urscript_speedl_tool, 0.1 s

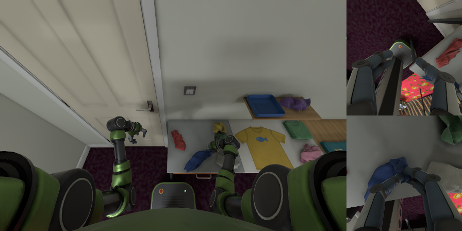R 299 915 299, 0 100 6, 99 1 -16, 0, tips 0 -5 145, 12 7 146, -12 7 147. L -236 750 331, 1 100 -9, 82 4 57, 49, tips 0 34 145, 12 -32 146, -12 -32 146. Base. Head 0 55. Camera 1798, 0 82 57, 100 0 0

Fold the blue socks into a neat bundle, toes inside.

speedl(in_tool([0.007, -0.087, -0.142, 0.02, 0.17, -0.07]), a=5) # right
rq_move(255) # right
set_thumb([0.000, 0.000, 0.000]) # right
set_index([0.000, 0.000, 0.000]) # right
set_middle([0.000, 0.000, 0.000]) # right
speedl(in_tool([0.000, 0.000, 0.000, 0.00, 0.00, 0.00]), a=5) # left
rq_move(157) # left
set_thumb([0.000, 0.000, 0.000]) # left
set_index([0.000, 0.000, 0.000]) # left
set_middle([0.000, 0.000, 0.000]) # left
set_base([0.000, 0.000, 0.00])
set_head([0.00, 0.00])
